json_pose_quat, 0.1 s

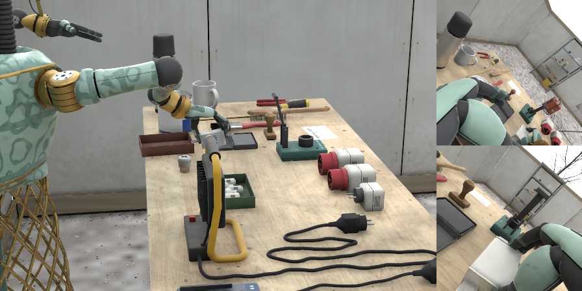R 494 -261 78, 31 -9 -95, 70 -65 29, 57, tips 12 6 105, 18 77 107, 3 75 105. L 370 77 342, -1 -99 -11, -95 -3 32, 81, tips 13 10 103, 18 -89 104, 3 -89 105. Camera -959 -1463 718, 73 59 -33, 63 -78 -2
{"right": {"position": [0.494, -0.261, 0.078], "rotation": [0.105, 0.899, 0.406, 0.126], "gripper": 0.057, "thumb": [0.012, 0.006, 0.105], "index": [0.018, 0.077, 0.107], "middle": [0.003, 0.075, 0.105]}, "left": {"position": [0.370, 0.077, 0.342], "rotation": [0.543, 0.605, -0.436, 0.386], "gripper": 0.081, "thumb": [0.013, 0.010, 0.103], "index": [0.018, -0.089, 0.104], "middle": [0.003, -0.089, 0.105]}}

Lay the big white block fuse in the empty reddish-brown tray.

{"right": {"position": [0.497, -0.207, 0.077], "rotation": [0.100, 0.896, 0.413, 0.129], "gripper": 0.042, "thumb": [0.015, 0.039, 0.098], "index": [0.017, 0.062, 0.108], "middle": [0.003, 0.059, 0.102]}, "left": {"position": [0.370, 0.079, 0.342], "rotation": [0.543, 0.604, -0.436, 0.387]}}
